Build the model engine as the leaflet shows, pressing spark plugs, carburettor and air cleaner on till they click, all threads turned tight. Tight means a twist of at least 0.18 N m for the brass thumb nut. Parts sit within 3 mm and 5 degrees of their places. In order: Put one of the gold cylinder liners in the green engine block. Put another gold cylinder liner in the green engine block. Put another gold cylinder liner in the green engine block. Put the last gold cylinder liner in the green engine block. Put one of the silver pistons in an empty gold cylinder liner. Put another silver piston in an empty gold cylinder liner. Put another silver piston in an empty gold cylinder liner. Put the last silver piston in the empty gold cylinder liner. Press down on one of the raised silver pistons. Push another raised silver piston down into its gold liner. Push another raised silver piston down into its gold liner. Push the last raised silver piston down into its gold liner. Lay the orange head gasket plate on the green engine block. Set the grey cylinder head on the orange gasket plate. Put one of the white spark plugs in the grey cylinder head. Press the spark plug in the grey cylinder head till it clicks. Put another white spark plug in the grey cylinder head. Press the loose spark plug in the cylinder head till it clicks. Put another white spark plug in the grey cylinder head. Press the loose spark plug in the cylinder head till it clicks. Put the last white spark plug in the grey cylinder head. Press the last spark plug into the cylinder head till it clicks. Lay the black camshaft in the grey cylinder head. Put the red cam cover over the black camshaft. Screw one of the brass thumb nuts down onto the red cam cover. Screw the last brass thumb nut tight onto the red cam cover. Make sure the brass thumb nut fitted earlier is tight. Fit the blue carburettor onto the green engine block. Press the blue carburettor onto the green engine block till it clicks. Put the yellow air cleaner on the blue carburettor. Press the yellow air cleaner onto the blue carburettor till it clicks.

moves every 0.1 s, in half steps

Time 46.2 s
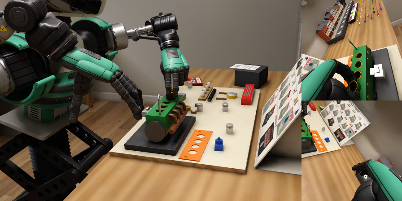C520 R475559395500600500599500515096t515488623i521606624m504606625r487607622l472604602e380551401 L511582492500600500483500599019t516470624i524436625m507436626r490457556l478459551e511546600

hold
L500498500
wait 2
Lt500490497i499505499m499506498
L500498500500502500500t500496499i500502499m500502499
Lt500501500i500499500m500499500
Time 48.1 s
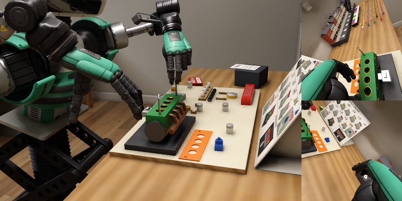C520 R475559395500600500599500515096t515488623i521606624m504606625r487607622l472604602e380551401 L513569491500600500483500599035t515478624i523428625m507428626r490460566l478461557e511541597

hold
L503496500500498500500t500497500i500502500m500503499l501500502
L514482496500492500500i500501500e499486494
L526472491500484500500t500492499i500503500m500505499r500500498l501500499e500480487
L551498483500472500500t500499500i501500500m499500500r500500501l500500501e504488480
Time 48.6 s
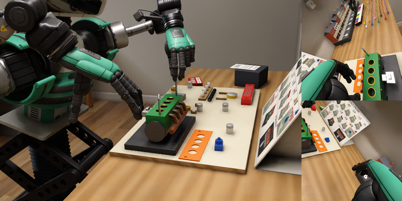C520 R475559395500600500599500515096t515488623i521606624m504606625r487607622l472604602e380551401 L516566490500600500477500597029t515475624i523430625m507431625r490460566l479461559e511539596

L573532475501458498500t500495499i500503500m500502500r500500499l500500499e507496472
L583552473500452500500t500503500i500501500m500499500r500500501l500500501e510506469
L586554472500452500500e511506462
L586558472501450498500e512508455
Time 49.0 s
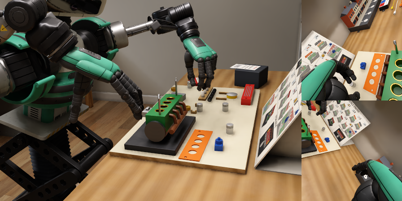C520 R475559395500600500599500515096t515488623i521606624m504606625r487607622l472604602e380551401 L533575485499600500447499584027t515474624i524432625m506431625r490460566l479461559e513539589

L583558473500450497500e511508449
L578560472500450497500
L572564476500454497500
L550566484500464497500
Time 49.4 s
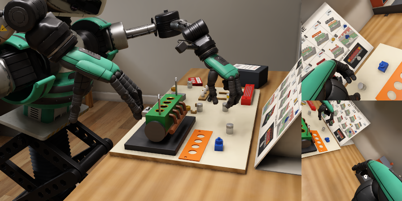C520 R475559395500600500599500515096t515488623i521606624m504606625r487607622l472604602e380551401 L549586479499600500422499563029t515475624i524432625m506431625r490460566l479461559e516542578

L525560492498478499500
L508536496498490499500
hold
hold
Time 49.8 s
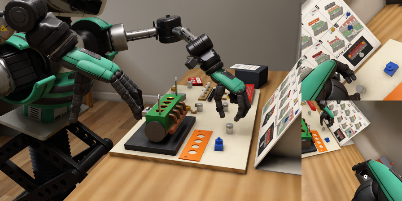C520 R475559395500600500599500515096t515488623i521606624m504606625r487607622l472604602e380551401 L554596477500600500414500551029t515475624i524432625m506431625r490460566l479461559e516546575

hold
L500508500
L498520499
L498526499
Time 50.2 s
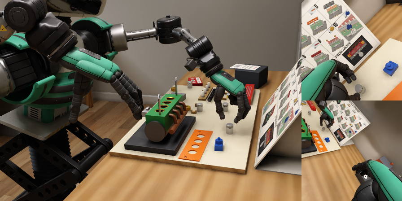C520 R475559395500600500599500515096t515488623i521606624m504606625r487607622l472604602e380551401 L554598477500600500414500551029t515475624i524432625m506431625r490460566l479461559e516547575

L498526499e501504496
L500522500
L500516500
hold
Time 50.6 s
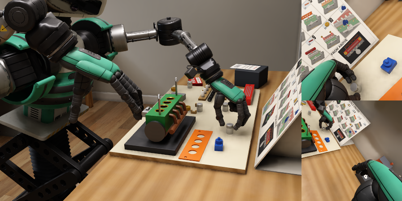C520 R475559395500600500599500515096t515488623i521606624m504606625r487607622l472604602e380552401 L554603477500600500414500551029t515475624i524432625m506431625r490460566l479461559e516548574

hold
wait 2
Lt500498500i500502500m500502500
Lt500496500i500504500m500504500
Li500504500
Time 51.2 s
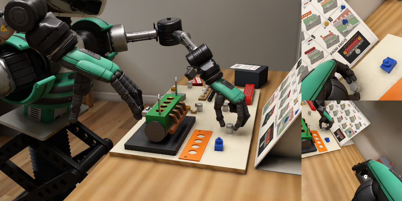C520 R475559395500600500599500515096t515488623i521606624m504606625r487607622l472604602e380552401 L554603477500600500414500551024t515473624i524434625m506433625r490460566l479461559e516548574

Lt500497500i500504500m500504500
Lt500497500i500504500m500504500
Li500504500m500504500
Lt500497500i500505500m500504500
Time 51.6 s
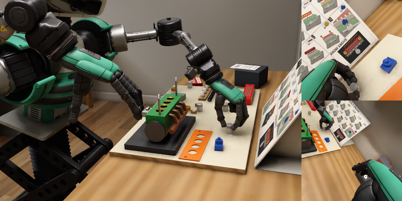C520 R475559395500600500599500515096t515488623i521606624m504606625r487607622l472604602e380552401 L554603477500600500414500551017t515470624i524439625m506438625r490460566l479461559e516548574

Lt500497500i500505500m500504500
Lt500501500i500501500m500504500
Lt500496499i500502499m500501499
Lt501490497i499503498m500502498r500500497l500500498
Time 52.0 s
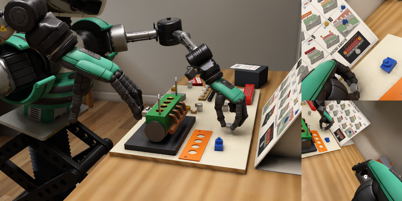C520 R475559395500600500599500515096t515488623i521606624m504606625r487607622l472604602e380552401 L554603477500600500414500551015t515471624i524441625m506440625r490460566l479461559e516548574

Lt501486496i499505498m500503498
L499498502t500490498i499504499m500503499r500500497l501500497
L497488500i499505499m500504499r500500497l501499497
L497474500r500500497
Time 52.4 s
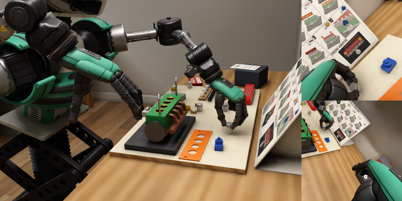C520 R475559395500600500599500515096t515488623i521606624m504606625r487607622l472604602e380552401 L554602477500600500414500551014t515468624i524440625m507439625r490460562l479460556e516548574

L488450498m499505498r500500497l500500498
L475432495t501491497r500500497l500500498
L452430492t501490497l500500498
L429438488t501489497i499507498m500506498r500499497l500499498e494462492
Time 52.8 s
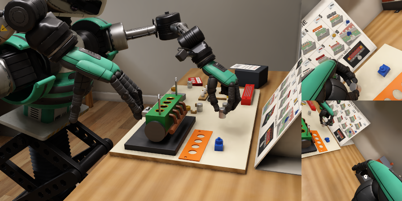C520 R475559395500600500599500515096t515488623i521606624m504606625r487607622l472604602e380552401 L546588476500600499414500551013t515468624i524441625m506439625r491460559l479460553e516543574

L416450485t501488497m500507498l500499498e493464486
L409458484t501487496i499508497e493468484
L406464484502498501500t501486496m500507497r499499499
L408464483l500499499
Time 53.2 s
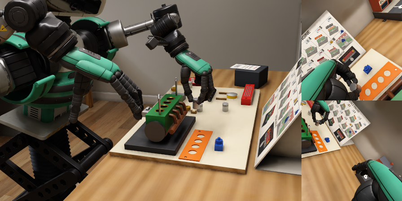C520 R475559395500600500599500515096t515488623i521606624m504606625r487607622l472604602e379551401 L528580473500600500414500551013t515468624i524442625m506440625r490459557l479459552e514535571

L408464483r499499499
L409466484e488470467
L413480485e488472467
L424498488i498506498r500498499
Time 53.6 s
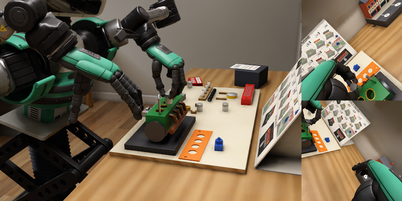C520 R475559395500600500599500515096t515488623i521606624m504606625r487607622l472604602e380551401 L506574469500600500414500550012t515469624i524442625m506440625r490458556l478458551e512530564

L451514493
L480522496
L496518499
hold
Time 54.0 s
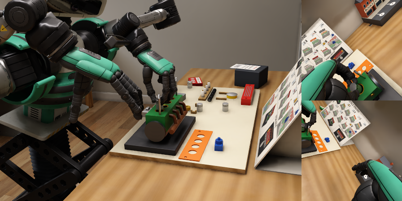C520 R475559395500600500599500515096t515488623i521606624m504606625r487607622l472604602e380552401 L502577468500600500414500550013t515469624i523441625m506440625r490457556l478458551e512530561

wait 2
L500502500
L500506497
L500508497
L501506498
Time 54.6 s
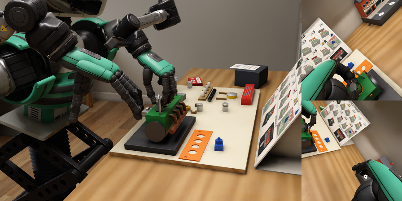C520 R475559395500600500599500515096t515488623i521606624m504606625r487607622l472604602e380552401 L502579468500600500414500550013t515469624i523441625m506440625r490457556l478458551e512531561

L502508501
L500508503
L499512502
L500514500
